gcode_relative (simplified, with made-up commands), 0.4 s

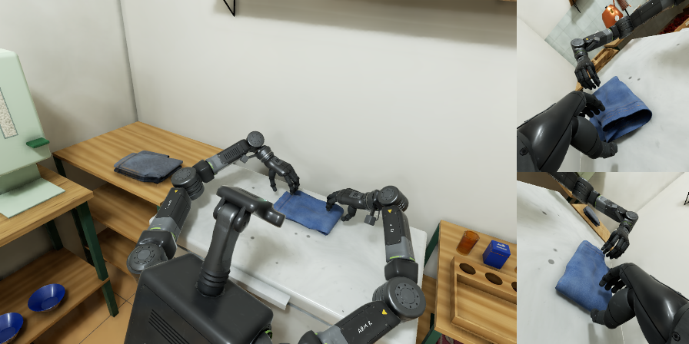R 697 -79 907, 19 32 -93, -3 95 32, 46, tips 15 17 124, 21 77 125, 4 78 125, -13 78 122, -28 80 109. L 680 143 914, 8 -28 -96, -3 96 -28, 66, tips 15 -7 125, 21 -87 125, 4 -87 125, -13 -88 122, -27 -90 109. Base. Camera -181 -325 1577, 70 49 -52, 60 -80 7

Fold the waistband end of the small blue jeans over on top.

T1 G91 G1 X0.5 Y-0.4 Z-4.1 A0.2 B0.0 C0.0 S45.7
T2 G91 G1 X2.3 Y-8.5 Z-3.9 A-0.7 B0.3 C0.1 S65.9
